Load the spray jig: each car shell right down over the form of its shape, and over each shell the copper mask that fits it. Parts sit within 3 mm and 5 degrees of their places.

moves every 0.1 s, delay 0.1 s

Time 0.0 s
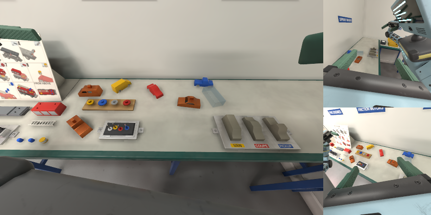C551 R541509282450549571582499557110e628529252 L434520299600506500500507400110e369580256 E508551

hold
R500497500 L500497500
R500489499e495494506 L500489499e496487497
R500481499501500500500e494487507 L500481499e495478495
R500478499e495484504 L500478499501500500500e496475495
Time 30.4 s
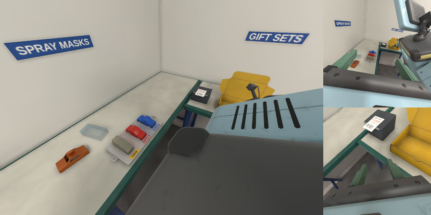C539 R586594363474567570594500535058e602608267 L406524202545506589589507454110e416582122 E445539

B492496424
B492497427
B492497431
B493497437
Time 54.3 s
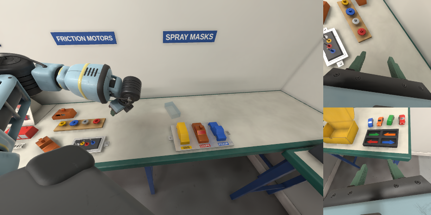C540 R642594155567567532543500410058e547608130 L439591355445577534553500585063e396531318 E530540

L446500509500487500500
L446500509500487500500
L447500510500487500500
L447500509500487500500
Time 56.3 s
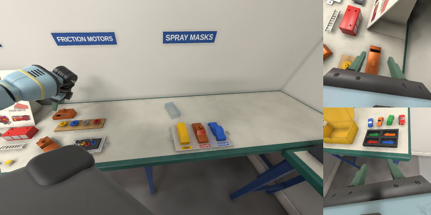C540 R642594155567567532543500410058e547608130 L349597369439579491486501599063e371544298 E530540

L488529493
L495531497
L499526499
L501518500
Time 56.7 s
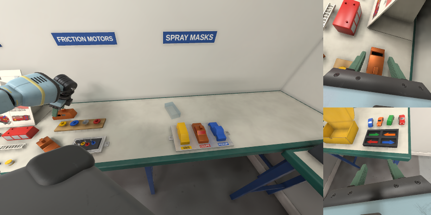C540 R642594155567567532543500410058e547608130 L344608367439579490485501599063e371546297 E530540

L501509500
hold
hold
hold
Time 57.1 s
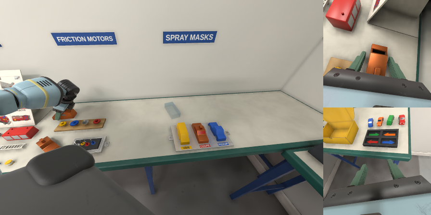C540 R642594155567567532543500410058e547608130 L344613367439579491486501599063e372547298 E530540

L500500500500500500480
hold
hold
hold
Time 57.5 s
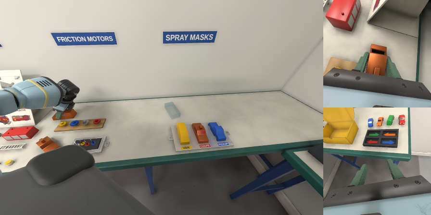C540 R642594155567567532543500410058e547608130 L344613367439579491486501599047e372547298 E530540

hold
L500500500500500500495
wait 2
L500488500
L500475501
L500462501500504500500
L503453501501509501500
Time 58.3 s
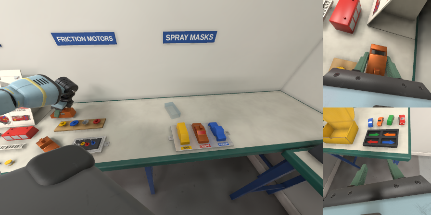C540 R642594155567567532543500410058e547608130 L344608367439579491486501599047e371546297 E530540

L513455500501518501500
L524464499500526501500
L534480498500530500500e487510474
L540492497500532500500e488512476
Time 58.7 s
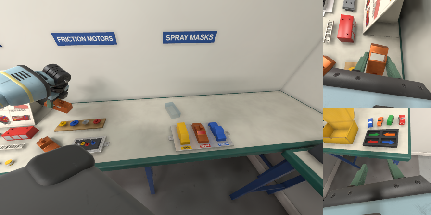C540 R642594155567567532543500410058e547608130 L350591367439579507511500599047e365547288 E530540

L543499496500532500500
L544501495500532500500
L545501495500532500500
L545500495500533499500e494507482
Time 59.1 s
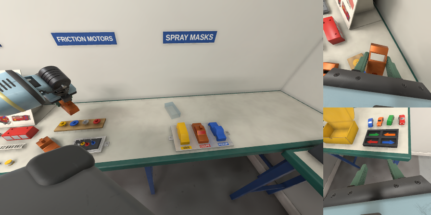C540 R642594155567567532543500410058e547608130 L368589366448578535556500583047e360551278 E530540

L546501495499533499500e495509484
L546501494499532499500
L546501494500532500500
L546501493500533500500
